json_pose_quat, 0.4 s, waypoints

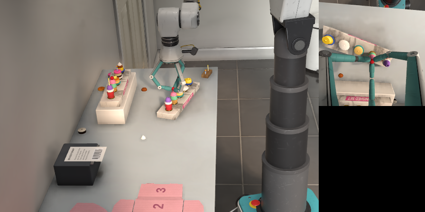R 343 -231 53, 0 0 -100, 66 75 0, 10, tips 0 -11 167, 10 5 167, -10 6 167. Base. Camera 589 1445 964, -10 -87 -49, -99 15 -8
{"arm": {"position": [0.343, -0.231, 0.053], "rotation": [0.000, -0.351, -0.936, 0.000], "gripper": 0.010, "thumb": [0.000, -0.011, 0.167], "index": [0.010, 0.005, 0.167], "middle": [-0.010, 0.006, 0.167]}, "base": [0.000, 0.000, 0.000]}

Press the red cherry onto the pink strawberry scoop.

{"arm": {"position": [0.343, -0.231, 0.050], "rotation": [0.000, -0.351, -0.936, -0.001], "gripper": 0.000, "thumb": [0.000, -0.009, 0.166], "index": [0.008, 0.004, 0.166], "middle": [-0.008, 0.005, 0.165]}}
